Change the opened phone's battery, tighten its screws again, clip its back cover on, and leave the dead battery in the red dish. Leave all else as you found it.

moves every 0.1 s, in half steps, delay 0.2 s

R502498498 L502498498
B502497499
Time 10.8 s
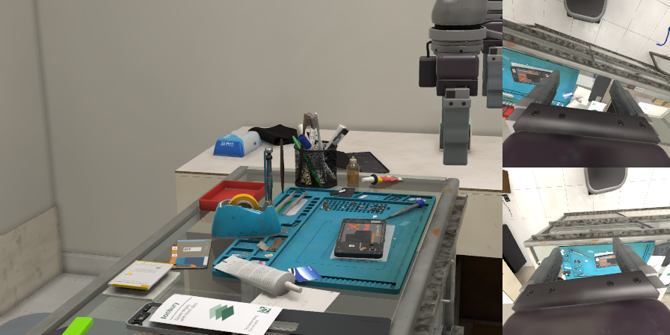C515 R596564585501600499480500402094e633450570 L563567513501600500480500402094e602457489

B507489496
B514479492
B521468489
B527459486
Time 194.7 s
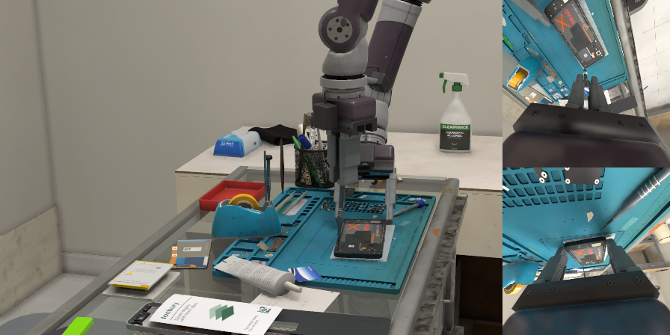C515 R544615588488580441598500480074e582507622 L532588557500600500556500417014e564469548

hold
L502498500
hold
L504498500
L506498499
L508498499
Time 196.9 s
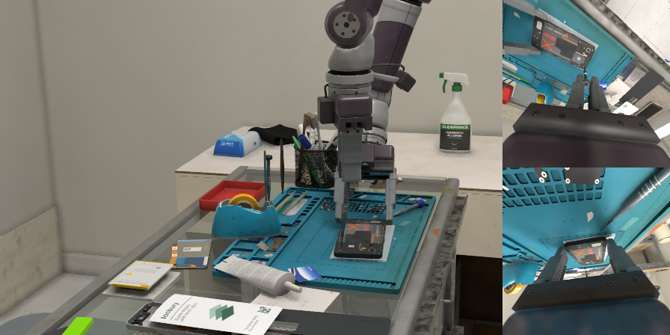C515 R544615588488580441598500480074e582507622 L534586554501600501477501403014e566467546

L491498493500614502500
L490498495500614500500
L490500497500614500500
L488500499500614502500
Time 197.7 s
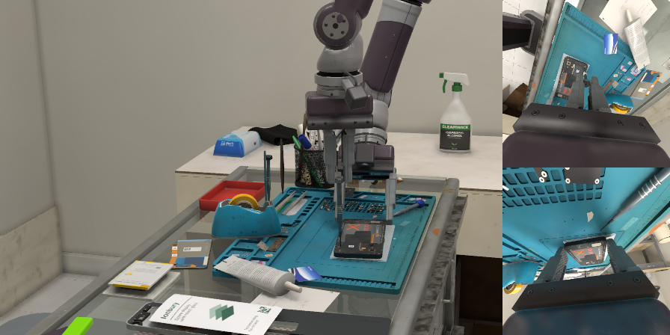C515 R544615588488580441598500480074e582507622 L529586553500600500402500522014e564469545

L493498509500614502500
L495498512500614500500
L499498512500614500500
L503498512500608500500
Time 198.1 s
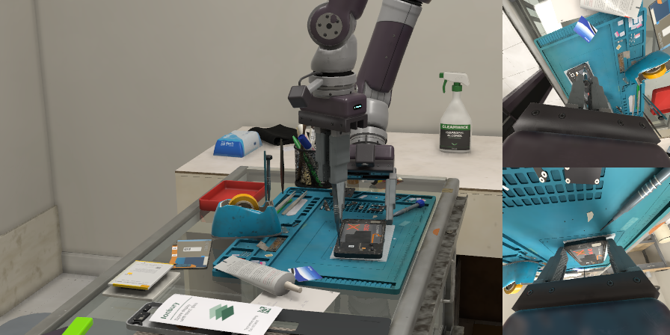C515 R544615588488580441598500480074e582507622 L528586555500600500450500587014e563470546

L503500508500570502500
hold
L504500500500504500500
L502500500
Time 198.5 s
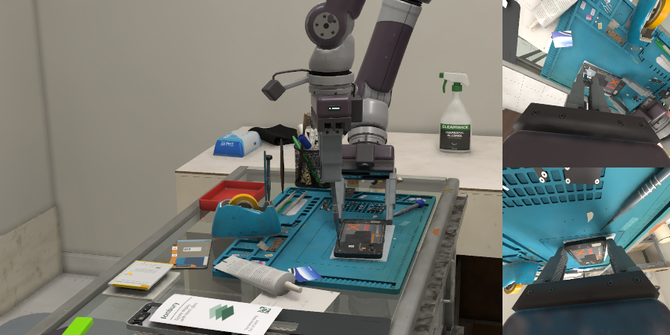C515 R544615588488580441598500480074e582507622 L527587556500600500499500600014e563470547

L502500500
hold
hold
hold
L510496499
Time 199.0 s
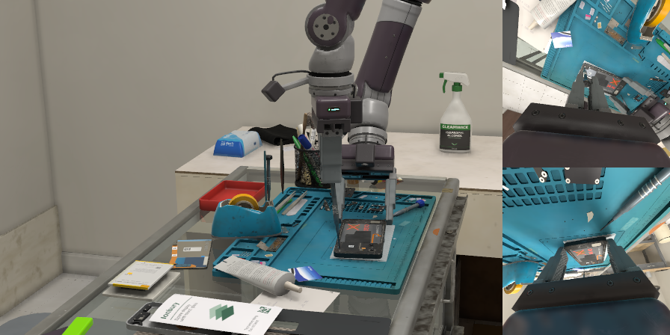C515 R544615588488580441598500480074e582507622 L528587556500600500499500600014e563470547

L520494498
L533492495
L539494492500502500500
L543496490
L543500492
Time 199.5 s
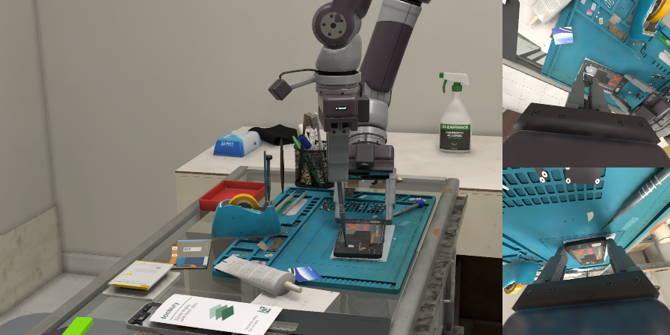C515 R544615588488580441598500480074e582507622 L533586555500600500500500600014e566468546

L537500496
L526502497
L514502497
L506502499
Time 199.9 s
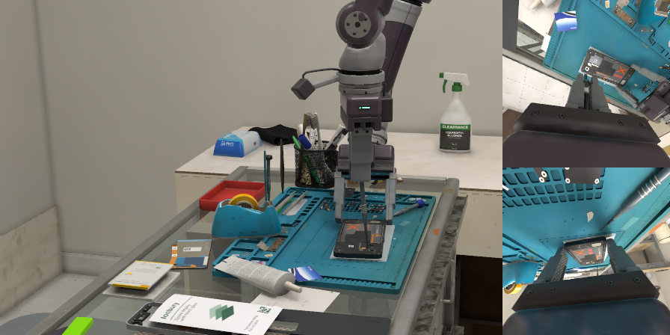C515 R544615588488580441598500480074e582507622 L539586554500600500500500600014e569466546

hold
L502500500
hold
hold
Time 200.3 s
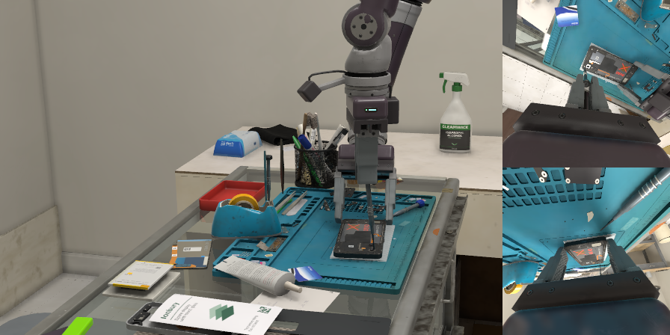C515 R544615588488580441598500480074e582507622 L540587554500600500500500600014e569466546

hold
L502502500
L502504500
L504504500
L504502500
hold
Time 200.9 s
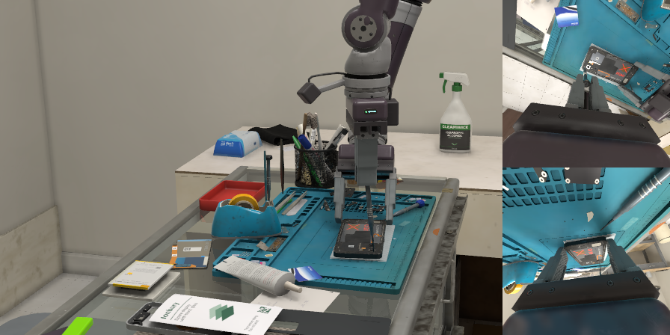C515 R544615588488580441598500480074e582507622 L540588554500600500500500600014e568467546

hold
hold
L502498502
L502496500
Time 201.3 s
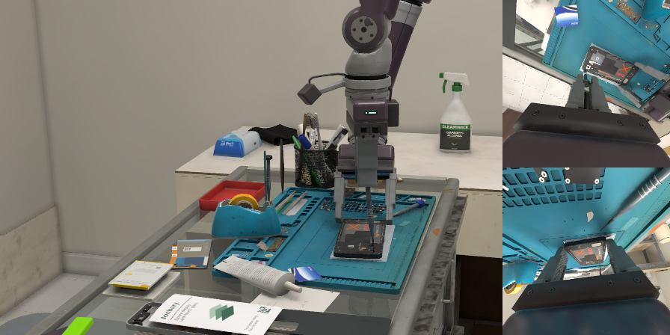C515 R544615588488580441598500480074e582507622 L540588554500600500500500600014e568467546

L504496500
hold
hold
L502500502
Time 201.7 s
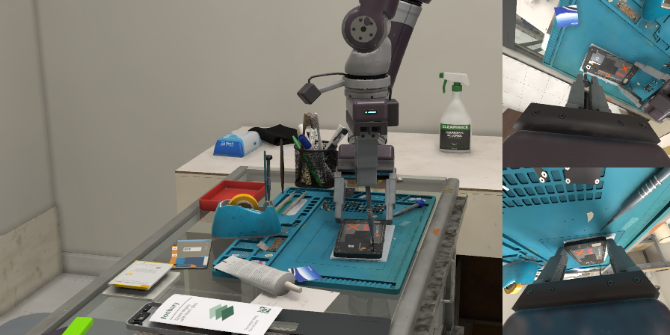C515 R544615588488580441598500480074e582507622 L541588554500600500500500600014e568467546

L502502502
L504502500
hold
hold
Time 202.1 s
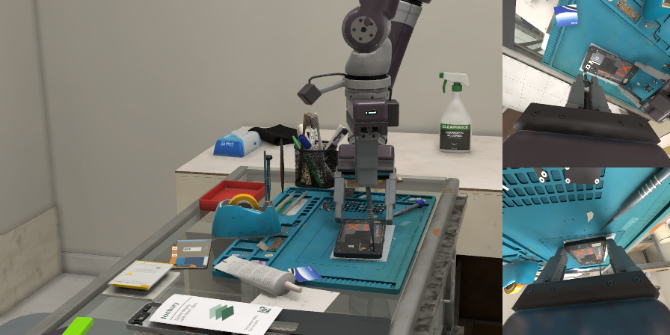C515 R544615588488580441598500480074e582507622 L541588554500600500500500600014e568467546

hold
L502502500
hold
L506502499
L508502499
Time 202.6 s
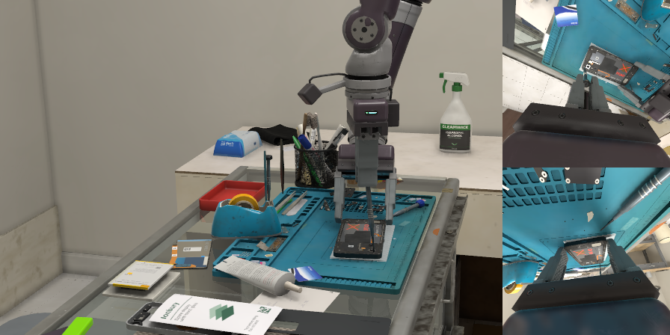C515 R544615588488580441598500480074e582507622 L541588554500600500500500600014e568467546

L512502499
R502498500500500500500 L514502497
L514500497
L514502497
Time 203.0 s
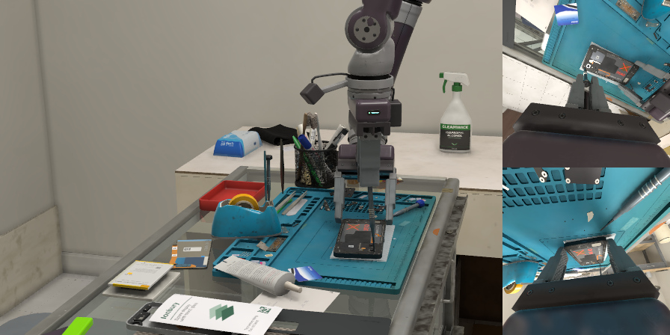C515 R544615588488580441598500480074e582507622 L542588554500600500500500600014e569466546

L512502497
L512500497
hold
hold
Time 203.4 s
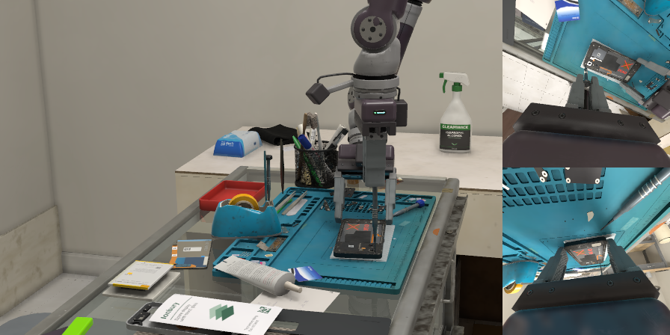C515 R544615588488580441598500480074e582507622 L544588553500600500500500600014e570466546

L502498500
L502494500
hold
L504494500
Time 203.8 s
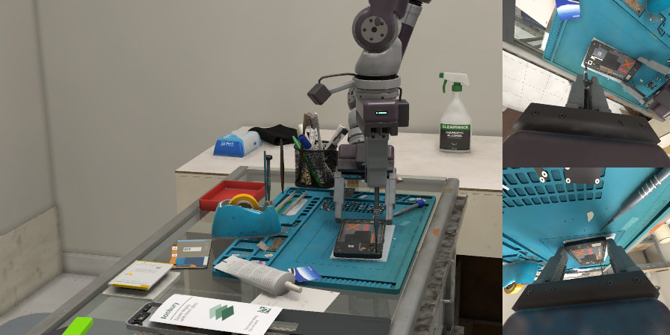C515 R544615588488580441598500480074e582507622 L544588553500600500500500600014e570466546

hold
hold
hold
L500498502
L498498502
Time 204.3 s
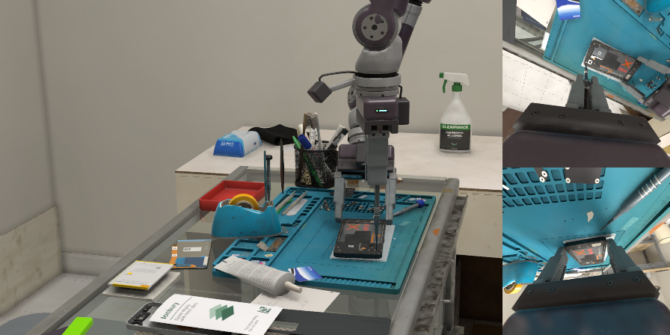C515 R544615588488580441598500480074e582507622 L544587553500600500500500600014e570465546

L498500500
L502502500
L502502500
hold
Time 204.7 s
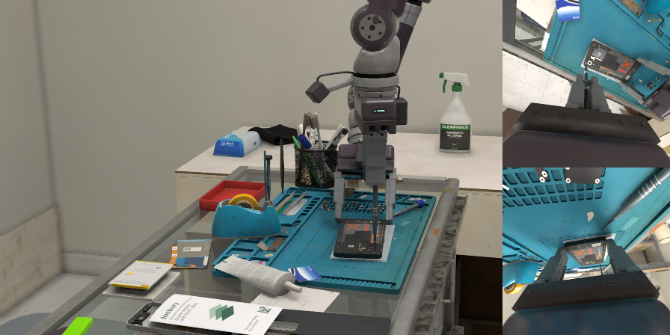C515 R544615588488580441598500480074e582507622 L543587553500600500500500600014e570466546

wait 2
L504500500
L504502500
L502502500500494500500
L502502500500488500500
L502502500500484500500
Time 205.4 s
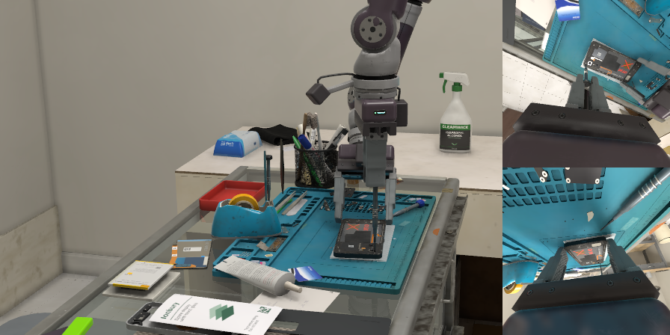C515 R544615588488580441598500480074e582507622 L543588553500600500499500600014e569466546

L502502500500482500500
L502502500500476500500
L504502500500472500500
L504502498500466500500
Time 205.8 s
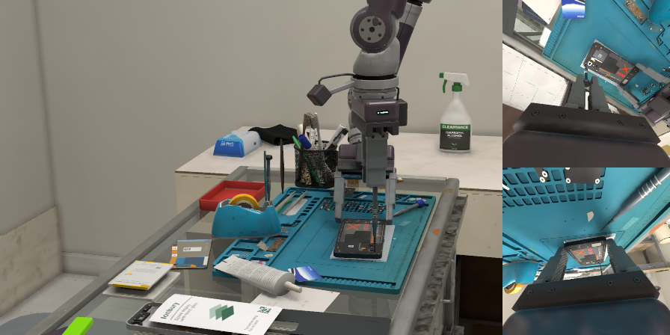C515 R544615588488580441598500480074e582507622 L543588553500600500486500599014e569466546

L504502498500458500500
L502502498500446500500
L502502498500434500500
L504502498500414500500
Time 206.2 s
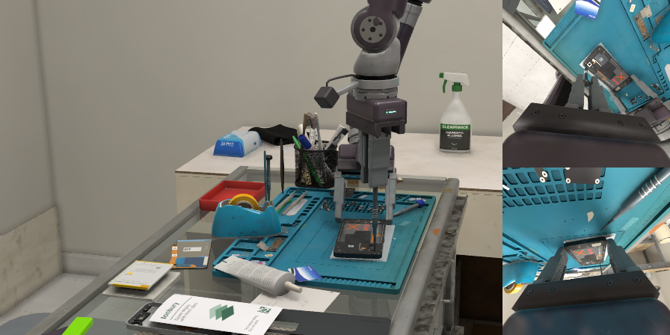C515 R544615588488580441598500480074e582507622 L543588553500600500457500590014e569466546

L504502498500394500500
L504502498500386500500
L504502498500384498500
L504502498500384498500
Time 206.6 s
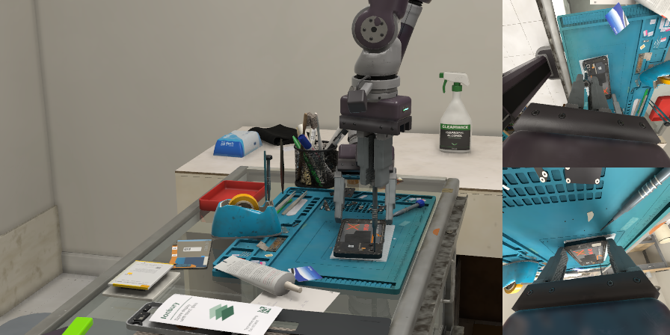C515 R544615588488580441598500480074e582507622 L544588553500600500409500541014e569466546

L506500501500384498500
L506500501500384500500
L506500501500384500500
L504498500500384498500
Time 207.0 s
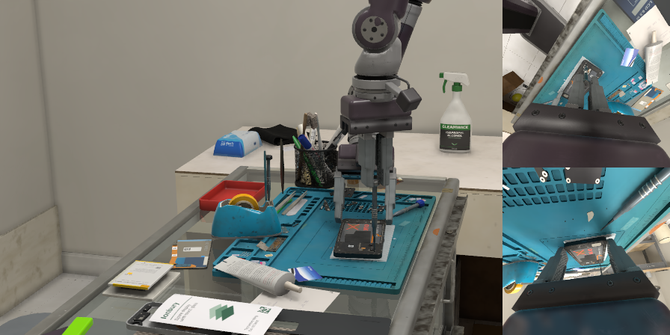C515 R544615588488580441598500480074e582507622 L544588553500600500408500460014e570466546

L504498500500384498500
L504498502500384500500
L504498502500386500500
L504498502500386500500
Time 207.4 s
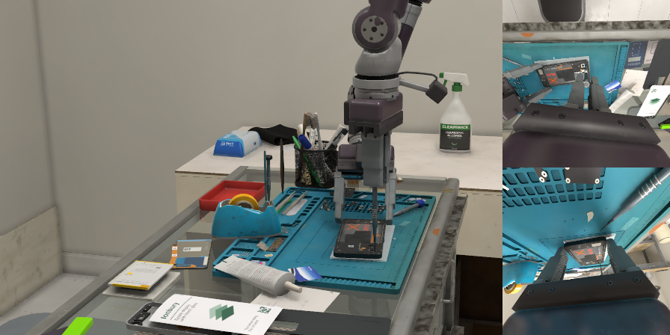C515 R544615588488580441598500480074e582507622 L544588553500600500468500405014e570466546

L502498502502386500500
L502498502502386500500
L502498500500386500500
L502498500500386500500
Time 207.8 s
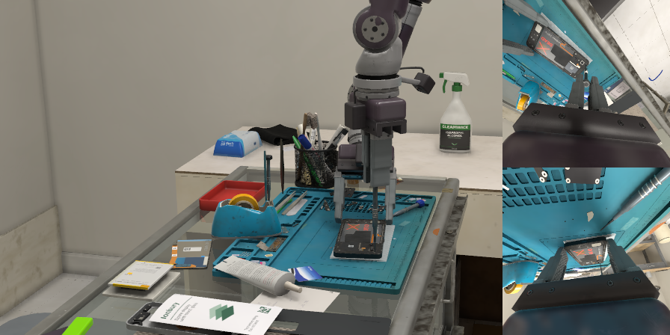C515 R544615588488580441598500480074e582507622 L544588553500600501549500413014e569466546

L500498502500384500500
L500498502500384500500
L502498502500384500500
L502498500500386500500
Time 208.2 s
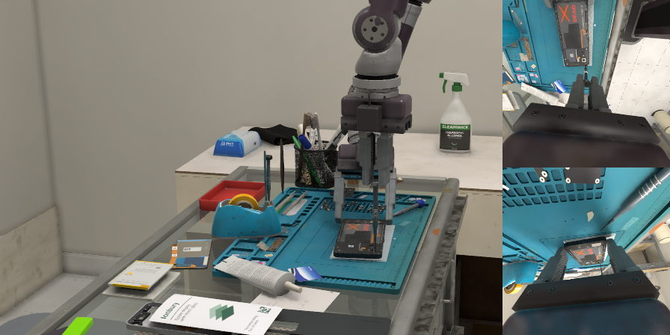C515 R544615588488580441598500480074e582507622 L544588553501600501598499478014e569466546

L502498500500386500500
L502498500500386500500
L502498500500392500500
L502494500498430500500
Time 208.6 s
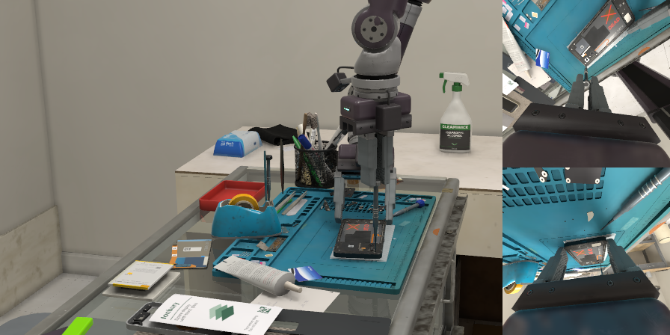C515 R544615588488580441598500480074e582507622 L544588553500600501582499557014e569466546

L502490500
L502490500500496502500
hold
L502498500500500500500
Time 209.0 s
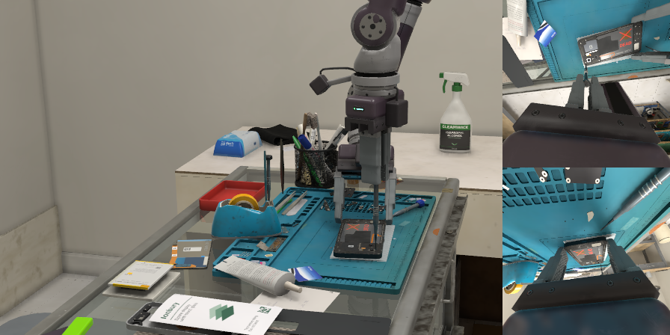C515 R544615588488580441598500480074e582507622 L544586553500600500561500579014e570465546

hold
hold
L504498500500544500500
L504498500500588500500
